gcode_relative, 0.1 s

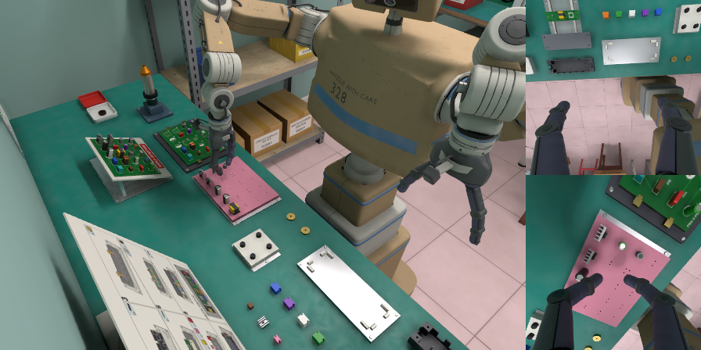R 398 -192 69, -1 -1 -100, -88 -47 1, 30, tips 0 -24 146, 0 23 146. L 274 351 291, 0 0 -100, 0 -100 0, 126, tips 0 75 146, 0 -74 147. Base. Camera 785 528 787, -43 -59 -68, -81 59 0

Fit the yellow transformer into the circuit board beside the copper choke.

T1 G91 G1 X8.6 Y22.9 Z0.9 A0.0 B-0.1 C-5.0 S30.3
T2 G91 G1 X0.0 Y0.5 Z-0.1
